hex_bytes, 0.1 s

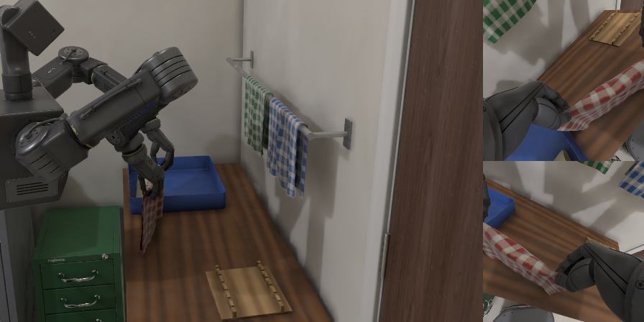R -240 601 1451, -25 95 21, 97 25 -1, 1, tips 13 32 104, 18 45 105, 4 46 105, -11 49 102, -23 49 92. L -239 601 1639, -25 96 -12, -97 -25 1, 0, tips 14 -36 103, 18 -48 106, 4 -49 105, -10 -47 101, -23 -45 91. Base. Camera 781, 1 33 94, 100 -2 0

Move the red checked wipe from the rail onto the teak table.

7F885082E812804800FF88008008008008008008008008008008008008008008007F97AF82A7EF807801FFF800800800800800800800800800800800800800800800800800800
